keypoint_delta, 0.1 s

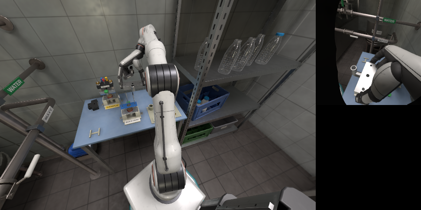R -153 357 542, 10 90 -43, -97 0 -23, 75, tips 21 1 177, 20 131 179, 9 64 89, -14 61 79, -31 60 72. Base. Camera 1461, 0 70 71, 100 0 0

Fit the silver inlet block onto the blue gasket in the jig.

R479500490488500497519499499t504542498i503459498m500500500r500500500l501500500 B500500500
